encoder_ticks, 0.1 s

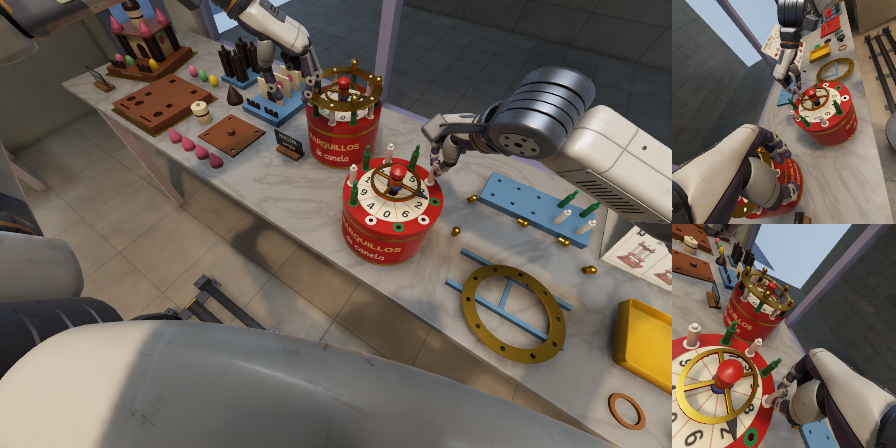R joints 73 38 -66 120 50 -85 54, 525 -72 188, 7 2 -100, 94 34 7, 2, tips 15 35 124, 16 59 126, 7 45 63, -10 42 56, -22 41 51. L joints 112 55 -101 92 126 -69 -42, 546 218 275, 0 1 -100, -26 96 1, 33, tips 15 -22 125, 24 -71 126, 6 -71 125, -10 -40 66, -21 -39 60. Torso joints 632. Camera 118 18 550, 53 14 -84, 26 -97 0
2874,2484,1300,3418,2621,1085,2666,2,15,35,124,16,59,126,7,45,63,-10,42,56,-22,41,51,3322,2677,903,3094,3483,1268,1575,33,15,-22,125,24,-71,126,6,-71,125,-10,-40,66,-21,-39,60,632

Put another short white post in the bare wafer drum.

2867,2486,1296,3419,2612,1092,2667,0,17,48,120,18,47,122,7,45,63,-11,42,56,-21,41,51,3322,2677,903,3094,3483,1268,1575,33,15,-23,125,24,-71,126,6,-71,126,-10,-40,66,-21,-39,59,632
